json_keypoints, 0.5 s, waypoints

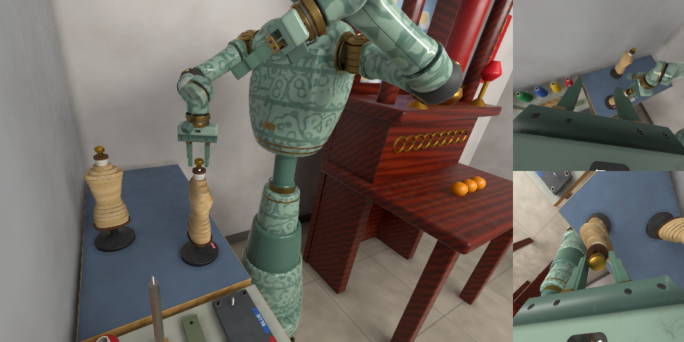R 452 -12 1159, 0 0 -100, 75 -66 0, 38. L 537 245 1453, 48 -59 -64, -77 -63 1, 58. Base. Camera 888 606 1485, -69 -60 -42, -68 73 8
{"right": {"points": [451.9, -11.8, 1279.4, 429.9, 7.2, 1159.4, 473.3, -31.3, 1159.4]}, "left": {"points": [479.1, 315.9, 1530.2, 506.9, 219.9, 1453.2, 567.3, 269.5, 1452.8]}, "base": [0.0, 0.0, 0.000]}

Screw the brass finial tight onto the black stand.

{"right": {"points": [451.4, -11.7, 1279.2, 423.5, -20.8, 1159.3, 478.6, -2.8, 1159.1]}, "left": {"points": [479.3, 316.1, 1530.0, 507.1, 220.1, 1452.9, 567.5, 269.7, 1452.6]}, "base": [0.2, 0.0, 0.000]}
